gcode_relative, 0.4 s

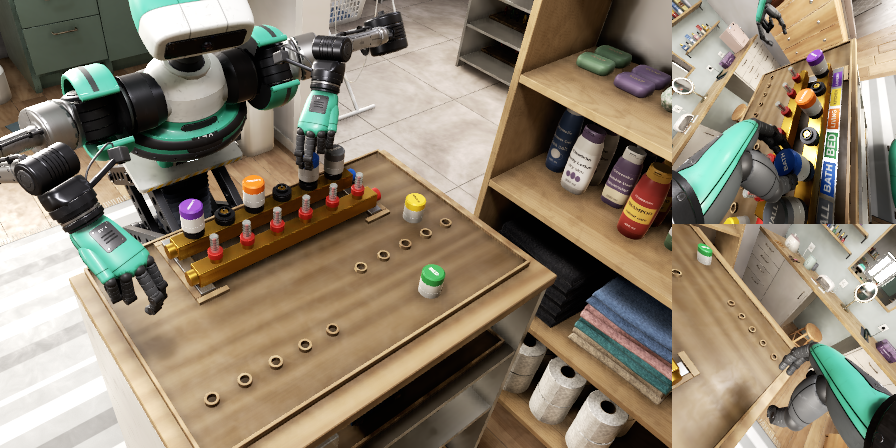R 581 -330 1022, 0 1 -100, 94 35 0, 55, tips 14 12 124, 24 81 125, 6 81 125, -10 40 66, -22 39 60. L 397 116 996, 0 0 -100, -65 76 -1, 35, tips 14 -22 124, 23 -72 125, 5 -72 125, -10 -42 56, -22 -42 51. Base. Camera 1216 -487 1707, -57 49 -66, 60 80 6

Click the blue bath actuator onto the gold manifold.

T1 G91 G1 X0.0 Y0.0 Z0.0 A0.0 B0.0 C0.0 S54.6
T2 G91 G1 X-0.6 Y0.5 Z-3.3 A0.0 B0.0 C0.0 S20.0
